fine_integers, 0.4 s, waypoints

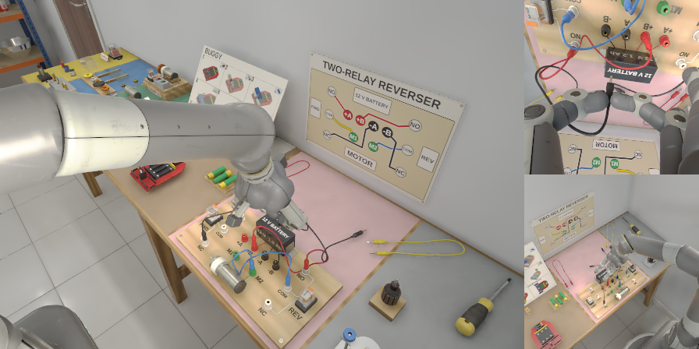R 572 -60 1003, 30 0 -95, -6 100 -2, 2, tips 0 -16 159, 30 95 176, 0 9 161, -30 95 176. Base. Camera 212 -388 1553, 52 54 -66, 70 -72 -3
57190,-5998,100279,-825,28334,-123,158,0,-1616,15859,3034,9532,17636,0,872,16105,-3034,9507,17571,0,0,0

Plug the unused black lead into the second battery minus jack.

54106,-7420,99106,-1591,27612,-22,0,0,-437,15128,3034,9516,17647,0,-1020,14875,-3034,9513,17564,15,-1,-1
